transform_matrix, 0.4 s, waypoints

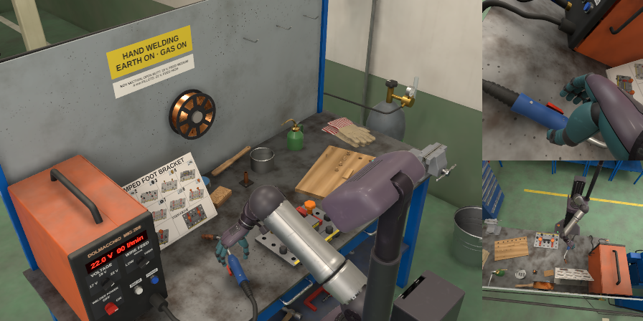R 593 -17 66, -5 2 -100, 38 92 0, 63, tips 15 8 125, 21 86 125, 4 86 125, -12 86 122, -27 89 109. Base. Camera -373 750 1332, 63 -53 -57, -67 -74 -5
matrix: -0.923 0.380 -0.054 0.593 0.380 0.925 0.021 -0.017 0.058 -0.001 -0.998 0.066; gripper: 0.063; thumb: 0.015 0.008 0.125; index: 0.021 0.086 0.125; middle: 0.004 0.086 0.125; ring: -0.012 0.086 0.122; little: -0.027 0.089 0.109
base: 0.000 0.000 0.000

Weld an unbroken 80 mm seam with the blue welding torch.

matrix: -0.926 0.372 -0.055 0.591 0.372 0.928 0.020 -0.015 0.059 -0.002 -0.998 0.051; middle: 0.004 0.085 0.125; little: -0.027 0.087 0.109
